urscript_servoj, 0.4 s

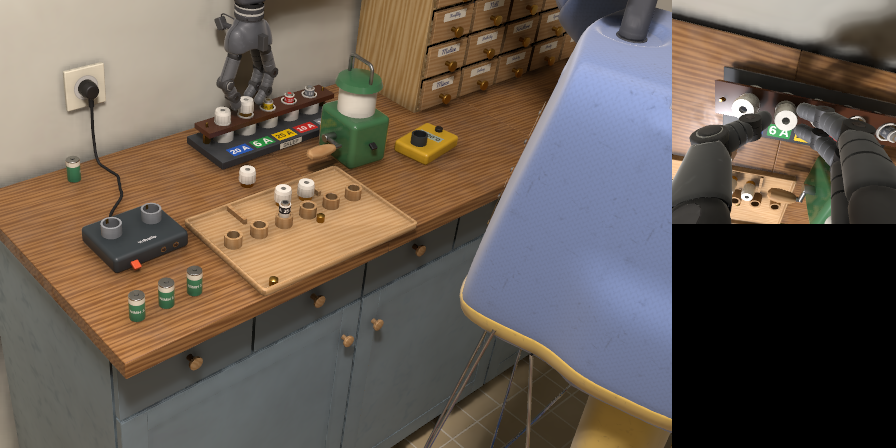R joints 122 21 -129 97 -60 25 -101, 814 -107 963, 0 1 -100, -11 -99 -1, 31, tips 0 -28 177, 15 26 178, -15 26 178. Torso joints 627. Camera -201 1221 1817, 41 -71 -57, -83 -55 9
servoj([2.1207, 0.3661, -2.2547, 1.6954, -1.0389, 0.4436, -1.7605])
rq_move(203)
set_thumb([0.000, -0.028, 0.177])
set_index([0.015, 0.026, 0.178])
set_middle([-0.015, 0.026, 0.178])
set_torso([0.627])

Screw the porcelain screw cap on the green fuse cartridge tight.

servoj([2.1683, 0.3261, -2.3545, 1.7116, -0.9258, 0.4773, -2.4027])
rq_move(202)
set_thumb([0.000, -0.027, 0.177])
